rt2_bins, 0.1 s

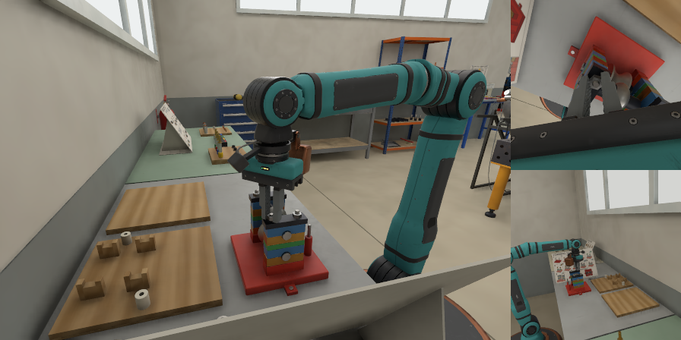R 519 99 1014, 0 0 -100, 67 -74 0, 16. Base. Camera 667 551 1282, -23 -91 -34, -97 25 -1

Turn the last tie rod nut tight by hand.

0 128 128 128 128 128 128 183 128 128 128
